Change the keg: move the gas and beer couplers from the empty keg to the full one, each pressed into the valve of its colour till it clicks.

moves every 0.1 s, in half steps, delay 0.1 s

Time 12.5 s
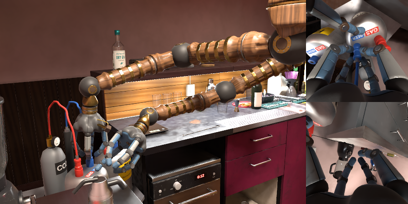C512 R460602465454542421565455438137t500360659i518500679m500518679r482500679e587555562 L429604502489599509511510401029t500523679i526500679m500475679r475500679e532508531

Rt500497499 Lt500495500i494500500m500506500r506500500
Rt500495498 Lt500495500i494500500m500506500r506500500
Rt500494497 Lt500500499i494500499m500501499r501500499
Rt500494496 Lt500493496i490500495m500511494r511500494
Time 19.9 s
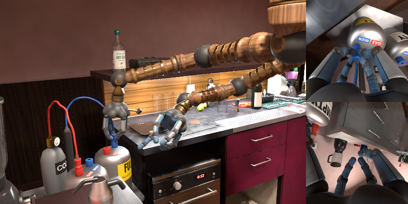C512 R503592491455542421565456439146t500351654i518500679m500518679r482500679e617558609 L448605553485599501567511427016t500516677i517499678m500480679r481499678e559512547

L499508498
L501500497
Rt500502501 L501494497e495496498
Le492496496
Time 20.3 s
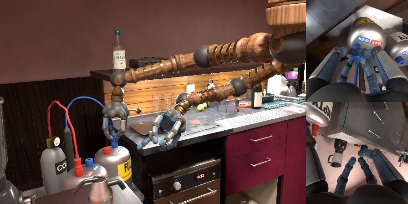C512 R502592491455542421565455439148t500350654i518500679m500518679r482500679e617558609 L448605553486599501567510427017t500517678i517499678m500480679r481499678e560511547

Rt500501500
Rt500499499 L502494499
hold
Lt500474483i463500473m500539472r538501472
Rt500498499 Lt500491495i486500493m500515493r515500493
L502496499t500501500i501500500m500500501r500500501
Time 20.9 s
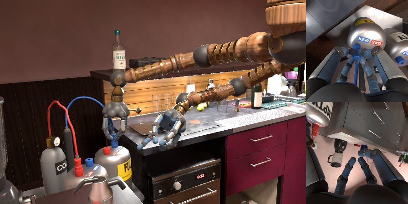C512 R502592491455542421565455439147t500351654i518500679m500518679r482500679e617558609 L448605553486599501567510427017t500517678i518499678m500480679r481500679e560511548

Lm500499500r499500500
Rt500502501 L502496499500500500500t500501499i501500499m500499499r499500499
L508490499t500501499i501500499m500499499r499500499
L518480498t500505499i505500499m500495499r495500499
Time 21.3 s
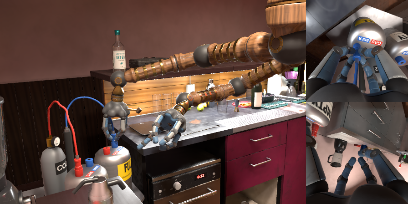C512 R503592491455542421565455439147t500351654i518500679m500518679r482500679e617558609 L448604553486599501567511427023t500520678i520500679m500477680r478500679e561510548

Rt500499499 L529478498t500512501i512500500m500489499r489500499
Rt500497498 L539480497t500517501i516500501m500484498r483500498
L558482497t500519501i519500501m500480497r478500498e544488516
L574482493t500518500i519500501m500479498r479500499e562486521
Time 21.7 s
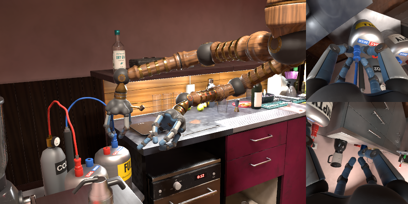C512 R502592491455542421565455439148t500350653i518500679m500518679r482500679e617558609 L454600553486599501567511427050t500534679i532500678m500464678r465500678e569507551

Rt500501501 L572482477498502501500t500515500i517500500m500486500r486500500e557486518
Rt500502501 L558484452497506499500t500510500m500493501r494500501e542490511
L520492425497512499500e500494500
Rt500500499 L484498406499518498500m500500501e461496490
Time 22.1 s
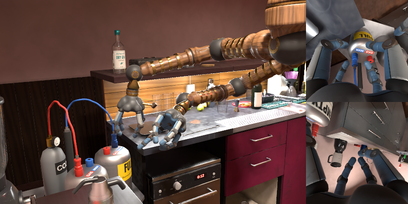C512 R503592491455542421565455439147t500351654i518500679m500518679r482500679e618558609 L468597546485599501564511424084t500551679i551500679m500447678r448500678e579503554

Rt500498499 L466502395499518498500e437502484
L462500397500518500500e434504481
Rt500499499 L464498398500518500500e435506478
Rt500502501 L467498399500516500500e432508475
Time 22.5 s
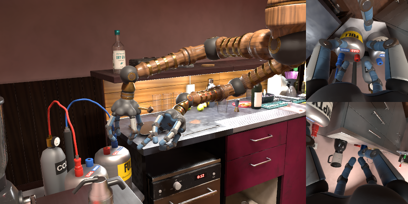C512 R502592491455542421565455439148t500350653i518500679m500518679r482500679e617558609 L461597524486599504553511416085t500552679i552500679m500447679r448500678e566503550

L465498400498516501500e426506471
Rt500499500e496502501 L466500402498518501500e427510466
Rt500498498 L466498402500518500500e425508462
Rt500499499 L465498400500516500500e423512457
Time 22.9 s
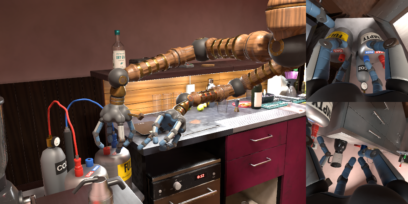C512 R502592491455542422565456438147t500350654i518500679m500518679r482500679e617557610 L453597502487599505541510409085t500552679i552500679m500447679r448500678e551503544

Rt500501500 L467500399500516500500e427516455
Rt500500499 L466498404498518501500e431512454
L470500415498516501500e435512453
Rt500497498 L476496430501512502500e448506459
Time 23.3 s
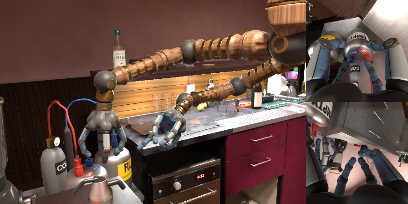C512 R502592491455542422565455438144t500354656i518500679m500518679r482500679e617558610 L445598481488599506528510405085t500552679i552500679m500447679r448500678e535505533

Rt500495496 L485496450501508502500
L492496471
Rt500501500 L500498487498502501500
Rt500501500 L503498497
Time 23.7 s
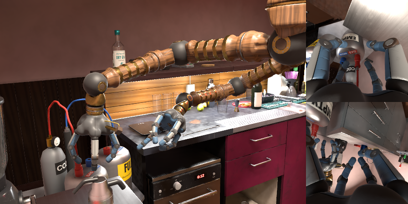C512 R502592491455543422565456438148t500350653i518500679m500518679r482500679e617558610 L441598471488599508523510403085t500552679i552500679m500447679r448500678e530506529

Rt500499500
hold
Rt500499499
Rt500502501
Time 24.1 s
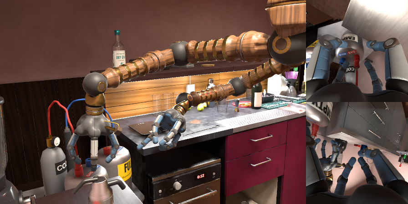C512 R502592491455542421565455439148t500349653i518500679m500518679r482500679e617558610 L441598471488599507523510403085t500552679i552500679m500447679r448500678e530506529

hold
Rt500499500
Rt500498498
Rt500499499
